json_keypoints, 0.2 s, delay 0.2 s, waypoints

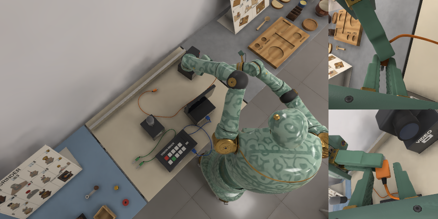R 535 247 1082, 23 85 -47, 50 -52 -70, 32. L 545 269 1084, 26 -74 -62, -48 46 -75, 11. Base. Camera -100 491 2129, 33 5 -94, 5 -100 -4
{"right": {"points": [507.4, 144.6, 1139.0, 522.1, 260.4, 1100.6, 548.1, 233.2, 1064.2]}, "left": {"points": [514.0, 357.8, 1158.9, 538.0, 276.1, 1072.9, 552.6, 261.9, 1096.0]}, "base": [0.0, 0.0, 0.000]}

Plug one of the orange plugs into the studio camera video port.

{"right": {"points": [507.4, 144.8, 1139.0, 530.3, 252.1, 1089.4, 540.2, 241.7, 1075.5]}, "left": {"points": [515.1, 357.6, 1159.5, 534.8, 280.2, 1067.0, 556.7, 258.7, 1101.1]}}
